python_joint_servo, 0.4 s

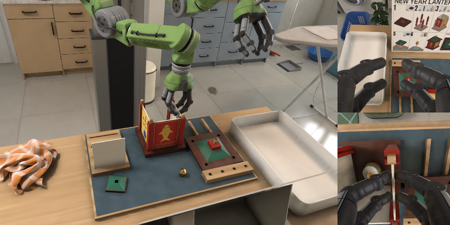R joints -34 22 20 60 136 126 80, 504 86 145, 0 0 -100, 1 100 0, 1, tips 18 -9 146, 18 8 146, -18 9 146, -18 -9 146. L joints 14 -21 78 74 45 -110 115, 591 281 391, 65 0 -76, -1 -100 0, 22, tips 18 18 146, 18 -19 146, -18 -19 146, -18 19 146. Torso joints 846. Base. Camera 1200 -234 679, -75 31 -59, 33 94 8
right.servo_j([-0.591, 0.377, 0.348, 1.039, 2.368, 2.193, 1.396])
right.gripper.move(0.001)
right.move_thumb(0.018, -0.009, 0.146)
right.move_index(0.018, 0.008, 0.146)
right.move_middle(-0.018, 0.009, 0.146)
right.move_ring(-0.018, -0.009, 0.146)
left.servo_j([0.236, -0.374, 1.361, 1.287, 0.778, -1.922, 2.008])
left.gripper.move(0.022)
left.move_thumb(0.018, 0.018, 0.146)
left.move_index(0.018, -0.019, 0.146)
left.move_middle(-0.018, -0.019, 0.146)
left.move_ring(-0.018, 0.019, 0.146)
torso.move(0.846)
base.move(0.000, 0.000, 0.000)

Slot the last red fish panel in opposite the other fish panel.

right.servo_j([-0.591, 0.376, 0.348, 1.039, 2.369, 2.191, 1.398])
right.gripper.move(0.015)
right.move_thumb(0.018, -0.016, 0.146)
right.move_index(0.018, 0.015, 0.146)
right.move_middle(-0.018, 0.015, 0.146)
right.move_ring(-0.018, -0.015, 0.146)
